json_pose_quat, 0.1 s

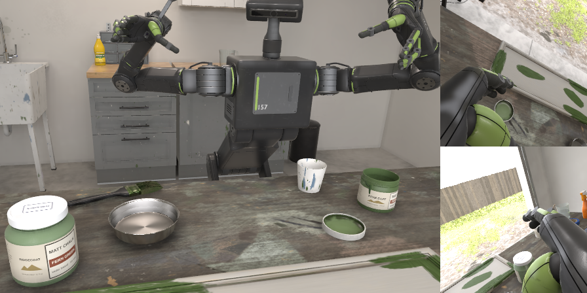R 291 -425 1185, 86 24 -44, 41 -84 35, 96, tips 15 -35 108, 21 128 109, 4 126 111, -13 126 109, -30 121 88. L 467 105 1201, 19 -86 -47, -85 -38 36, 96, tips 15 12 123, 21 -106 124, 4 -106 125, -13 -107 122, -28 -104 102. Camera 1247 -472 1251, -91 22 -34, 22 97 4
{"right": {"position": [0.291, -0.425, 1.185], "rotation": [0.032, 0.801, 0.279, 0.529], "gripper": 0.096, "thumb": [0.015, -0.035, 0.108], "index": [0.021, 0.128, 0.109], "middle": [0.004, 0.126, 0.111], "ring": [-0.013, 0.126, 0.109], "little": [-0.030, 0.121, 0.088]}, "left": {"position": [0.467, 0.105, 1.201], "rotation": [0.398, 0.766, -0.388, 0.323], "gripper": 0.096, "thumb": [0.015, 0.012, 0.123], "index": [0.021, -0.106, 0.124], "middle": [0.004, -0.106, 0.125], "ring": [-0.013, -0.107, 0.122], "little": [-0.028, -0.104, 0.102]}}

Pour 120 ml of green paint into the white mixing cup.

{"right": {"position": [0.291, -0.425, 1.184], "thumb": [0.015, -0.036, 0.106], "index": [0.021, 0.130, 0.107], "middle": [0.004, 0.131, 0.108], "ring": [-0.013, 0.130, 0.106], "little": [-0.031, 0.124, 0.084]}}
